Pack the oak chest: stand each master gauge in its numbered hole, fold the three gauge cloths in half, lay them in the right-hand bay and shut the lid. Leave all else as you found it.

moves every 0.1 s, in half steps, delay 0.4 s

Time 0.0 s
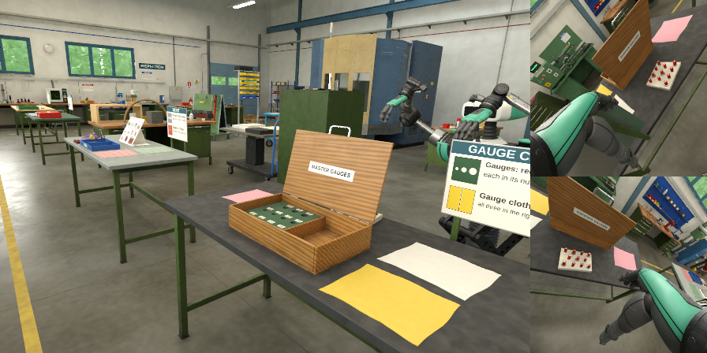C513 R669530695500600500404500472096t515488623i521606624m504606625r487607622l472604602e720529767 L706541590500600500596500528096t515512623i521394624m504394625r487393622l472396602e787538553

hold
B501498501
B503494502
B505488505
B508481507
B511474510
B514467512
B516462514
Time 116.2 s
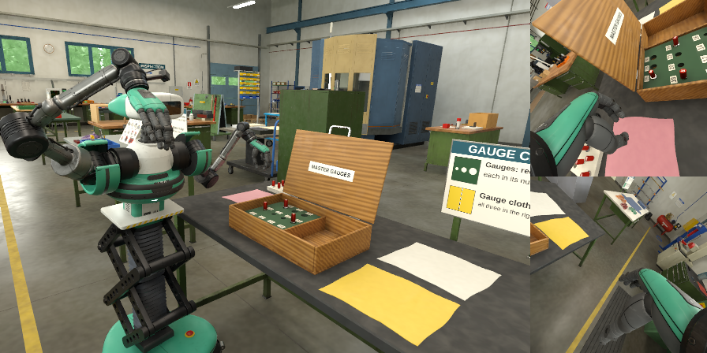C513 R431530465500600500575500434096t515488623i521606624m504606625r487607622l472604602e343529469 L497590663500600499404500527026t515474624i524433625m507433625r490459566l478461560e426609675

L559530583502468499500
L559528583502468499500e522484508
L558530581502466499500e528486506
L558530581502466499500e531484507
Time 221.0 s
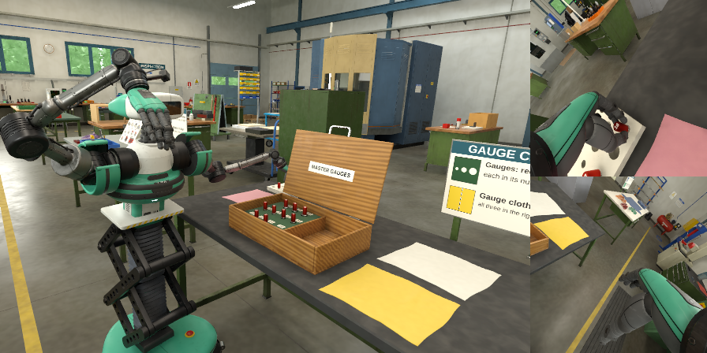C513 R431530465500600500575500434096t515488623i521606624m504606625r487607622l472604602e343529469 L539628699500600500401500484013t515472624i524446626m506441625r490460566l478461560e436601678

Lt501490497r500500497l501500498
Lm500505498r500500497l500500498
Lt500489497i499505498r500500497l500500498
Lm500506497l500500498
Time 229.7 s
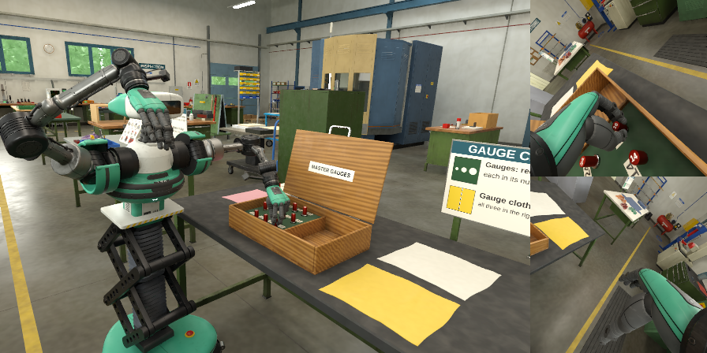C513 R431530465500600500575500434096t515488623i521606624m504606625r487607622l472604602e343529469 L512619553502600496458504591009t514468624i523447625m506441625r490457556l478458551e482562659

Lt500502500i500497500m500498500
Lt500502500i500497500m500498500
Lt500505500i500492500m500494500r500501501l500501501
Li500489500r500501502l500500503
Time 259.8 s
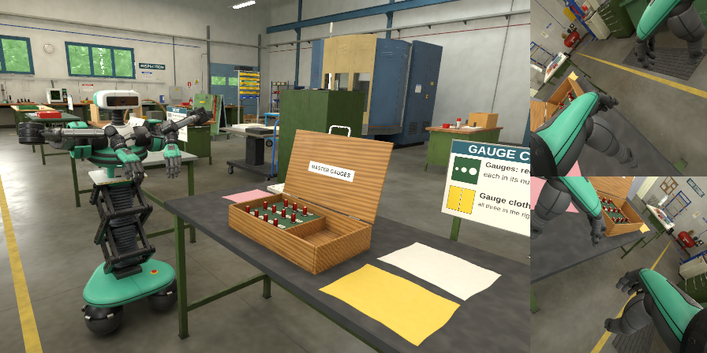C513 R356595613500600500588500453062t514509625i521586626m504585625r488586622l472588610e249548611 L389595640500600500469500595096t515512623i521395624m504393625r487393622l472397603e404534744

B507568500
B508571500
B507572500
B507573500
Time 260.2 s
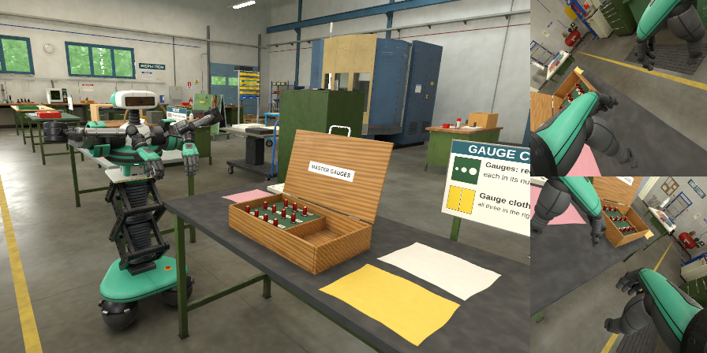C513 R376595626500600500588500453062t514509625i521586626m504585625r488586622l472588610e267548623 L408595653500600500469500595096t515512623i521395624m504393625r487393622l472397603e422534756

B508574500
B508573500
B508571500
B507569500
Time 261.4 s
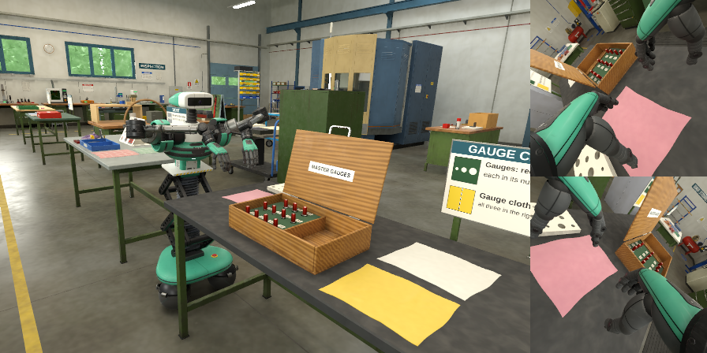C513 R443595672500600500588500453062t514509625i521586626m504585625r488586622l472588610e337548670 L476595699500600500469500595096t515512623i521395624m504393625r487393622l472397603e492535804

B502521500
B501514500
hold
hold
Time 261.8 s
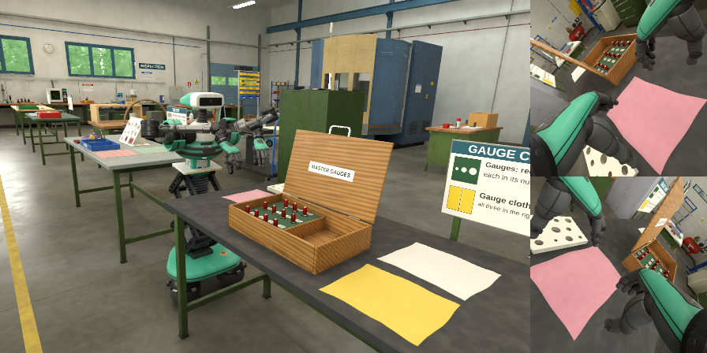C513 R460595682500600500588500453062t514509625i521586626m504585625r488586622l472588610e352548680 L492595710500600500469500595096t515512623i521395624m504393625r487393622l472397603e507535814

hold
hold
hold
hold
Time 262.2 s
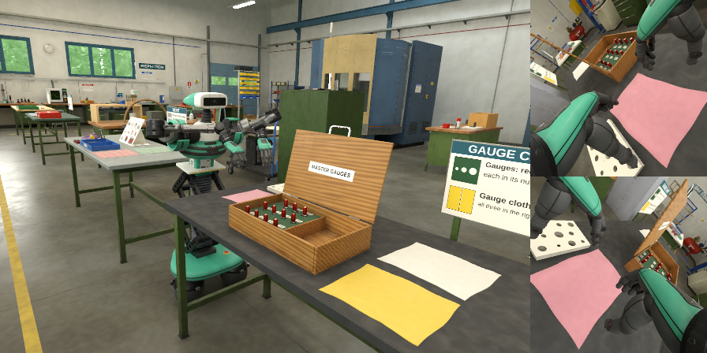C513 R464595685500600500588500453062t514509625i521586626m504585625r488586622l472588610e357548684 L496595713500600500469500595096t515512623i521395624m504393625r487393622l472397603e512535817

hold
hold
hold
hold
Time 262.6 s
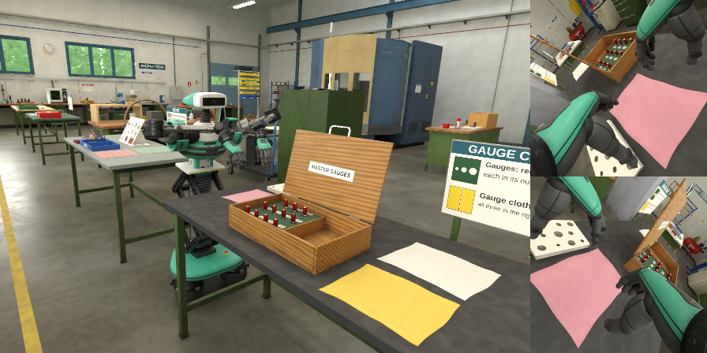C513 R463595685500600500588500452062t514509625i521586626m504585625r488586622l472588610e357548684 L495595712500600500469500595096t515512623i521395624m504393625r487393622l472397603e512535817

hold
R503508498 L503508498t500496501i500504501m500505500r500505500l500504502
R507518492 L505518494t500491501i500510501m500511500r500510500l500508504
R513536485 L509536485t500488501i500513501m500513500r500511500l500511505
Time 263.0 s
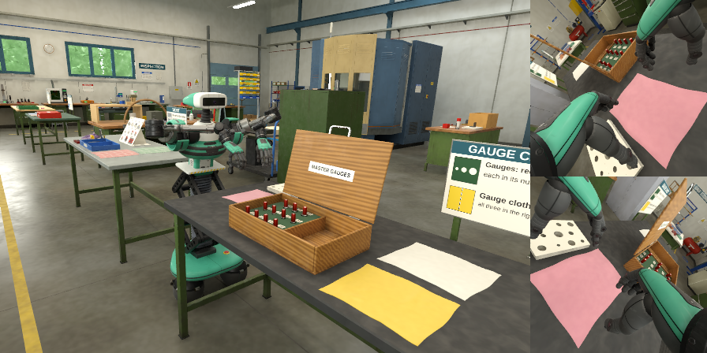C513 R463595685500600500588500452062t514509625i521586626m504585625r488586622l472588610e357548684 L496595712500600500469500595096t515512623i521395624m504393625r487393622l472397603e512535817

R517548479500498500500 L514548479500498500500t500487500i500511500m500513500r500511500l500508503
R520558477 L519560475t500489500i500510500m500511500r500511500l500505502
R523560474501498502500 L518560474501498502500t500495500i500502500m500502500e501518469
R523562474 L519562475t500498500i500500499m500501500r500500499e501522469
R523562474500498500500 L519560475500498500500t500498500i500500499m500501500r500502500e500522467
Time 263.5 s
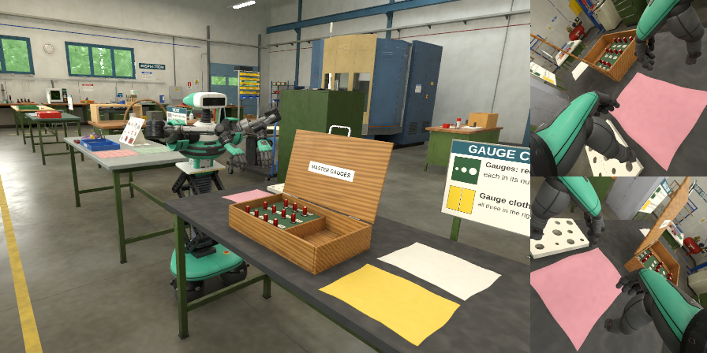C513 R464598683500600500588500452062t514509625i521586626m504585625r488586622l472588610e358549683 L497598711500600500470500595084t515503624i521405626m504404625r487403622l473406608e512536815

R522564476 L517564476t500491500i500505500m500504500e500526467
R523560474502498499500 L516560475t500499500i500503500m500502500r500502500
R522562476 L517564476500498500500t500501500m500501500l500501500
R522558476500498500500 L519560475
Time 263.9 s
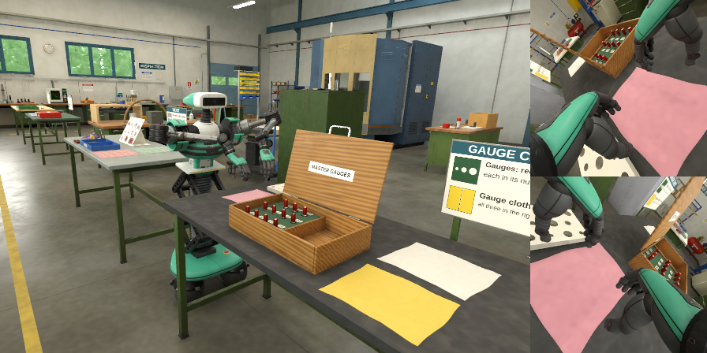C513 R469610678499600501589501454062t514509625i521586626m504585625r488586622l472588610e363554682 L500611706499600501468499595067t515494624i521412625m504411625r487412622l473412609e513540809

R518554481 L515554481
R512548486 L510546487
R507534492 L502532493
R500524497 L502524499500498500500e497506490
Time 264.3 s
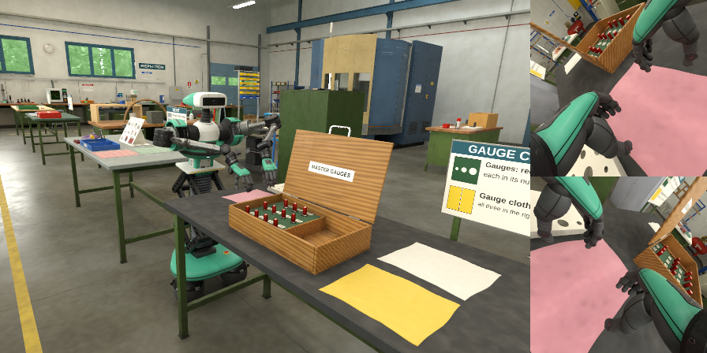C513 R473623673499600502589502455062t514509625i521586626m504585625r488586622l472588610e369559682 L504624701499600501467498595061t515490624i521415625m504414625r487414622l473412610e513546802

R500518500 L500518500
R498518501 L500516500
R500512500 L500512500
R500508500 L501508502
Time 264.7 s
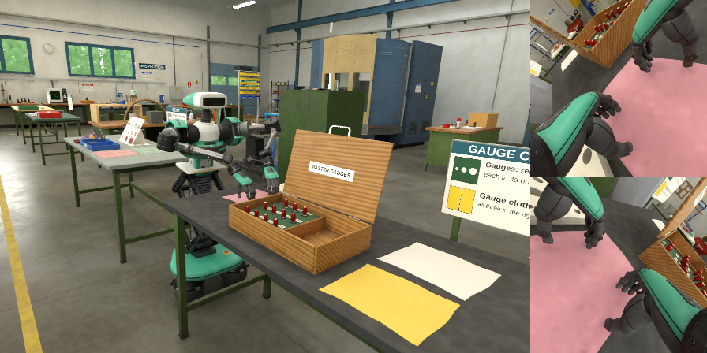C513 R476633670498600501590502456062t514509625i521586626m504585625r488586622l472588610e373564682 L506633698499600501467498594062t515491624i521415625m504414625r487414622l473413609e512552798

hold
hold
L500502500
Lm500501501
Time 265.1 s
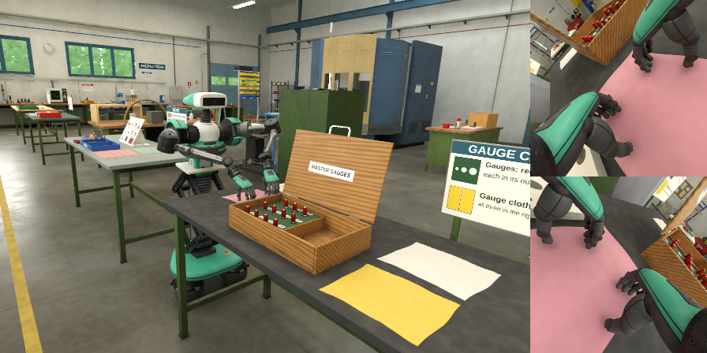C513 R476637669498600501590502456062t514509625i521586626m504585625r488586622l472588610e373566682 L506637697499600501466498594062t515491624i521415625m504414625r487414622l473413609e512553797

Ri500500499
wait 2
Rm500501501
Ri500500501
R498506501 L500506500
R498510501m500502501 L500508500
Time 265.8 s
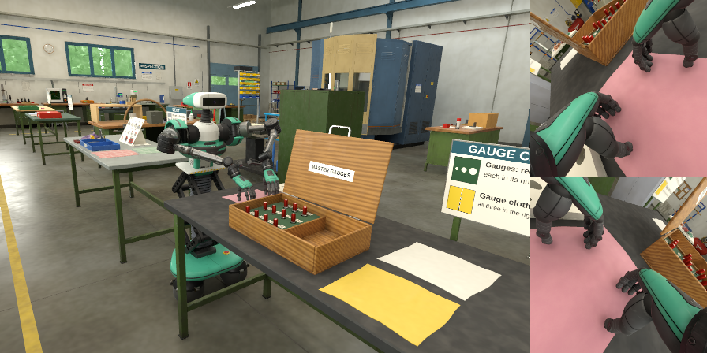C513 R476637669499600501589501455062t514508625i521585625m504585625r488586622l472588610e373566682 L506637697499600501466499594062t515491624i521415625m504415625r487414622l473413609e512553797

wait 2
R500508500504500505500t501503499i500497499m500495500r500495500l500496500 L500506500504502502500t500495500i500506500m500505500r500505500l500504500
R500506500505500506500t501503500 L500506500505502504500
Rt500504500i500495500r500495500 L500506500505500504500i500506500r500505500l500503500
Rt500505500i500495500m500495500r500495500l500497499 Lt500496500i500505500m500505500r500505500l500503500
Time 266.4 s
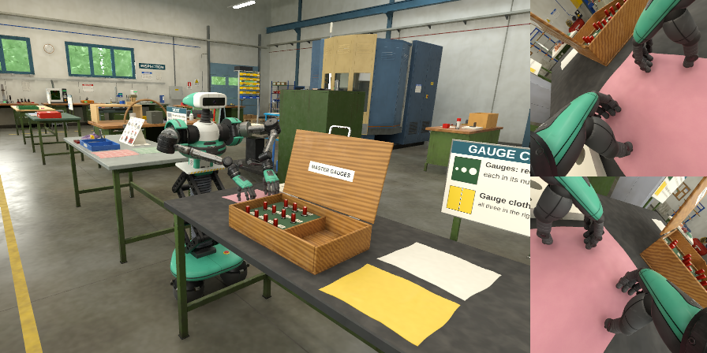C513 R476637669499600500589501455062t514508625i521585626m504585625r488586622l472588610e373566682 L506637697499600501466499594061t515491624i521415625m504415625r487414622l473413609e512553796

Ri500495500r500495500 Lt500496500i500505500r500505500l500503500
Rt500504500i500495500m500500501r500495500l500496500 Lt500496500i500504500m500500501r500505500l500503500
Rt500504500i500495500r500495500l500494500 Lt500496500i500504500r500505500l500503500
Rt500504500i500496500r500495500l500494500 Lt500496500i500504500r500505500l500503500
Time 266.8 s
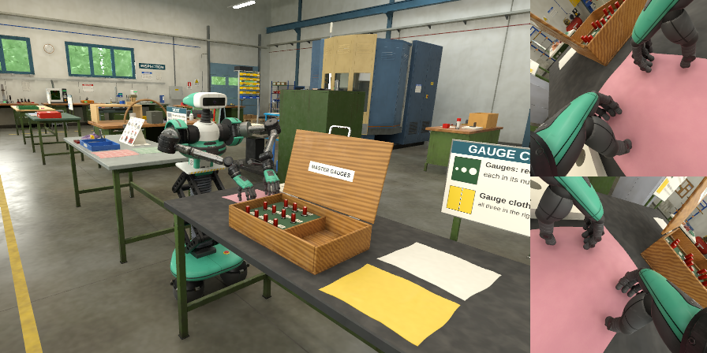C513 R477637669498600502589503455055t515512624i521581625m504583625r488580622l472583610e374566683 L506637697498600502467497594053t515487624i521422625m504416625r487419622l473417610e512553796

Rt500504500i500496500r500495500l500495500 Lt500496500i500504500r500505500l500503500
R498508501t500504500i500496500r500495500l500494500 Lt500496500i500504500r500505500l500503500
Rt500504500i500496500r500495500l500495500 Lt500496500i500504500r500505500l500503500
Rt500504500i500496500r500495500l500495500 Lt500496500i500504500r500505500l500503500
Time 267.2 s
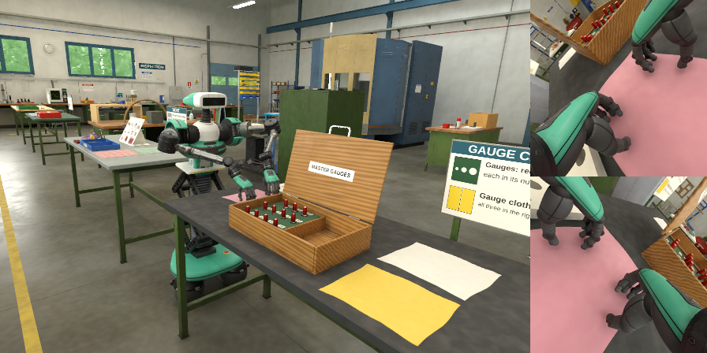C513 R476637669498600502589503455047t515517624i521574625m504584625r488574622l472577609e374566683 L506637697498600502467497594045t515482624i521427625m504416625r487426622l473421610e512553796

Rt500504500i500496500r500495500l500495500 Lt500496500i500504500r500505500l500503500
Rt500504500i500496500r500495500l500495500 Lt500496500i500504500r500505500l500504500
Rt500504500i500496500r500495500l501495500 Lt500496500i500504500r500505500l500504500
Rt500504500i500496500r500495500l501495500 Lt500496500i500504500r500505500l500505500
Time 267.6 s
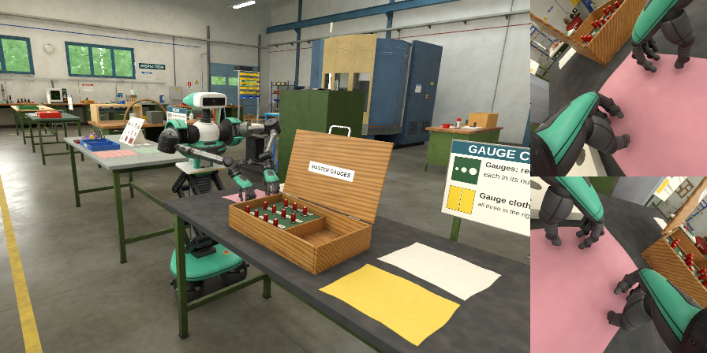C513 R476637669498600501589503455040t515522624i521569625m504584625r488567622l472570609e374566683 L506637697499600502467497594038t515477625i521432625m504415625r487432622l472425610e512553796

Rt500504500i500496500r500495500l500495500 Lt500496500i500504500r500505500l500505500
Rt500504500i500496500r500495500l500495500 Lt500496500i500504500r500505500l500505500
Rt500504500i500496500r500494500l500495500 Lt500496500i500504500r500505500l500506500
Rt499504500i500495500r500494500l500495500 Lt500496500i500504500r500505500l500506500
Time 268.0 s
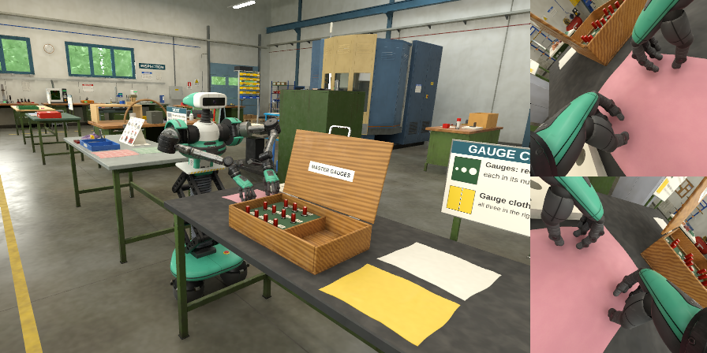C513 R476637669498600501589503455033t515527624i521564625m504584625r488561622l472564609e374566683 L506637697498600502467497594031t515473625i521437625m504415625r487439622l472430610e512553796

Rt499504500i500495500r500494500l500495500 Lt499496500i500504500r500506500l500506500
Rt500505500i500495500r500494500l500495500 Lt499496500i500504500r500506500l500506500
Rt500505500i500495500l500495500 Lt500495500i500505500r500506500l500506500
Rt500505500i500495500l500496500 Lt500495500i500505500l501506500
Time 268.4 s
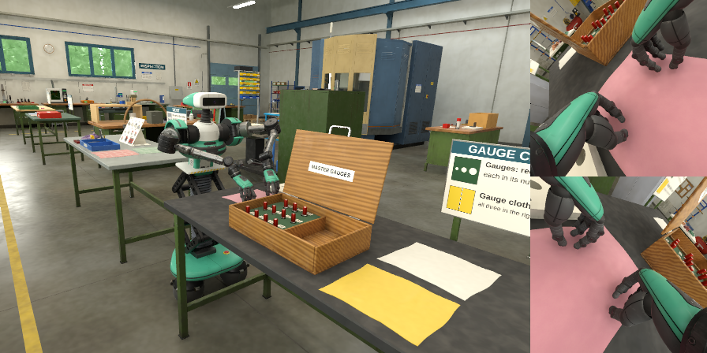C513 R476637669498600501589503455026t516531624i521560625m504584625r488555622l472558609e374566683 L506637697498600502467497594025t516468625i521442625m504415625r487444622l472436610e512553796

Rt500505500i500495500 Lt500495500i500505500l501506499
Rt500505500i500494499 Lt500495500i500505499l500506499
Rt500506500 Lt500493500l500504500
Rt500507500
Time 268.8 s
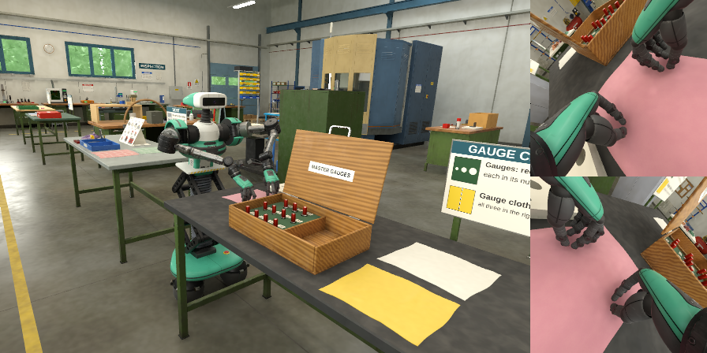C513 R476637669498600501589503455017t515537625i521553626m504584625r488548622l472551609e374566683 L506637697498600502467497594016t515462625i521448625m504415625r487452622l472445610e512553796

Lt501492498i499504499m500501500r500493500l500497500
Rt502513495i499492497m500495499r500512500l500511500 Lt502482493i498511496m500507499r500488500l500489500
Rt503524490i498487494m500492499r500511500 Lt503472488i498517493m501510499l500489500
Rt504533485i498482492m501489499 Lt505469486i498520491m501511499
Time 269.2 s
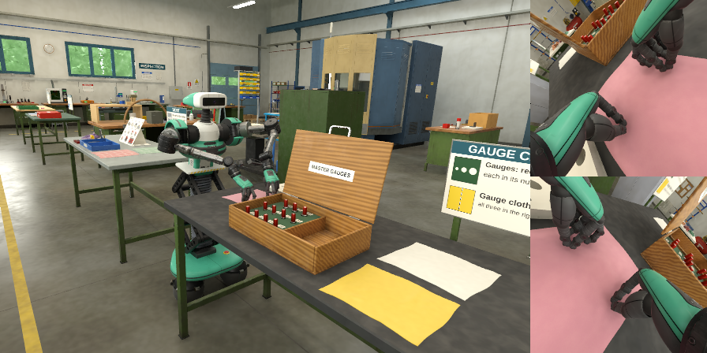C513 R476637669498600501589503455012t514540626i521550625m504584625r488547622l472549609e374566683 L506637697498600502467497594012t514460626i522450626m504415625r487453622l472451609e512553796

Rt505530486 Lt503499500i501505498m500499500r500505500l500506500
Ri500480491 L498506504t506498500i501506498m500502501r500499500l500499500
R497504502t506490504i501501501m500501501r500499500l501499500 L498504504t505506503i500499501m500500501r500502500l501500500
R497496502t506492503i501501500m500500501r500500499l501500500 L500496503i499500500m500504501r500506500l501505500
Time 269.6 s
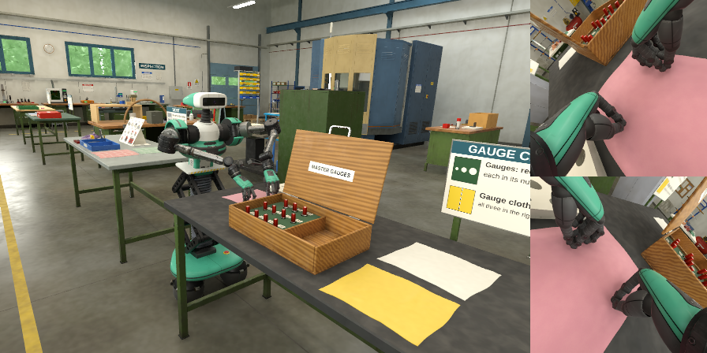C513 R477637669498600502589503455006t512545624i519551626m504582625r488557622l472559609e374566683 L506637697498600502467497594003t511452623i520449626m504419625r487442622l472441609e512553796

R497492500t506503498i499495498m500497500 L500492503i500501500r500506500l500506500
Rt505494502i500501500m500499500r500499500l500499500 Li500501500m500505500r500507499l500507499
R500494500t505497502i500501500m500495500r500496500l500495500 Lm500505500l500504499
Lm500505500
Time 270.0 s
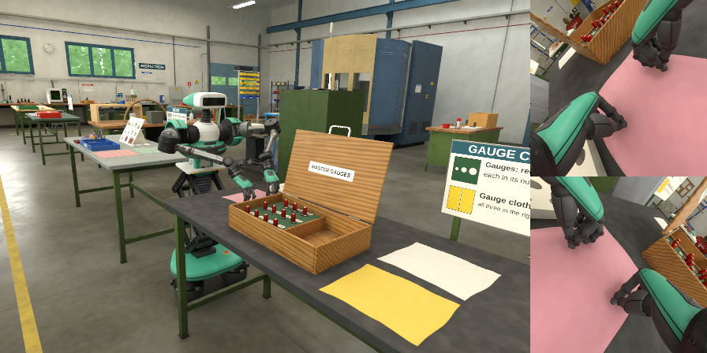C513 R476637669498600502589503455000t510554621i521546624m504578625r488558622l472560609e374566683 L506637697498600502467497594000t510450623i522453625m504419625r487443622l472442609e512553796

Rm500495500r500495500l500495500 L499498498m500505500
R498500501499500498500t506491502i501512502m500486500r500505500l500506500 L500498500499500498500t505509501i500491501m500513501r500489501l500492501
R497498502496500495500t506482501i501520503m500493500r500508500l500509500 L498496501495500496500t505515501i501484502m500509500r500485501l500484501
R496496505494500492500t505476501i502524502m500502500r500513500l500513500e489492499 L496494505492500496500t504525501i501481501m500500499r500484501l500480500
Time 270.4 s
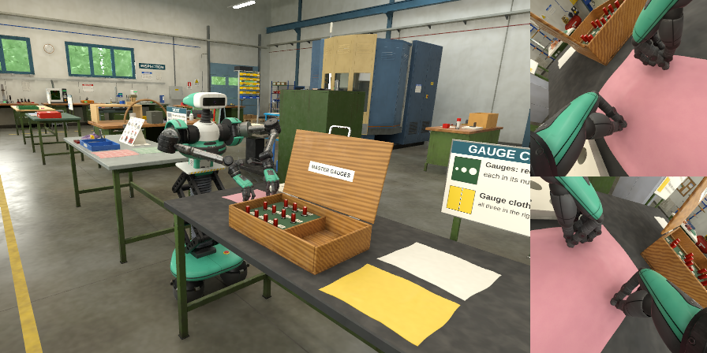C513 R476636669497600502589504455000t509548623i521545624m504575625r488555621l473557609e374565683 L506636698498600503467496594000t510452624i521453625m504425625r487452621l472450609e512553797

Rt503474501i500522502m500512500r500515500l500513500 L495496504495500496500t503523500i500480500m500490499r501486499l501486500
Rt501479500i499519499m500515500r500517500l498520500 L500498503t501520499i499481499m500485500r501485499l500486500
Rt500481500i499518499m500517500r500519500l499518500 Lt501518499i499481499m500483500r500482500l500481500
Rr500514500l501512500 Lt500514500i500485500m500486500r500486501l501486500
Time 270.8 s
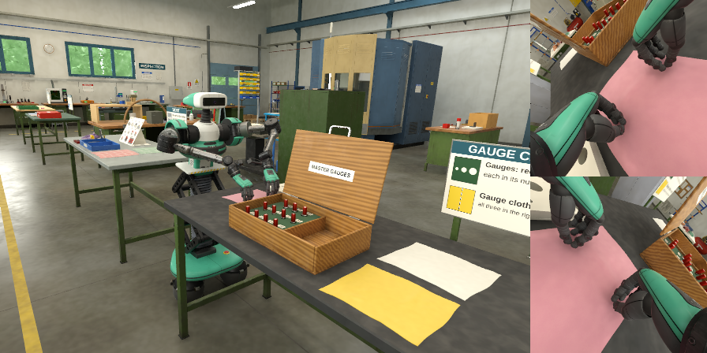C513 R476636670498600501589502455000t511543624i521552625m504564625r488558621l473560609e373565682 L506636698499600502467498594001t512458624i521447625m504436626r487443622l472443610e512552797

Rr500509500 Lm500492500r500489500
Ri500502500l501503499 Ll500496499
Rl500503499 Ll500497499
hold
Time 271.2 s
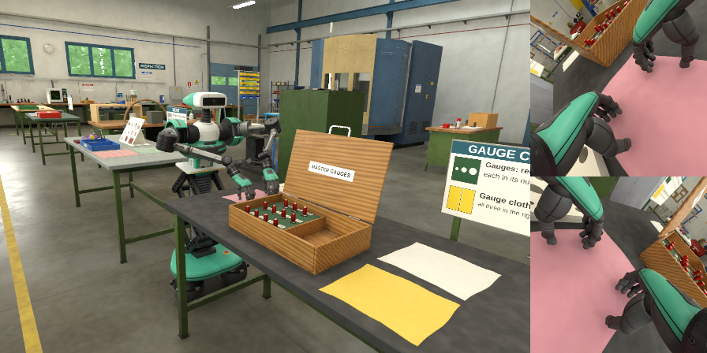C513 R476635670501600499589499455053t515513625i521580626m504581626r487579622l471582610e372564682 L506635698501600500467501594049t515485624i521421625m504421625r488423622l472420610e512552798

Rl500501500
hold
hold
hold
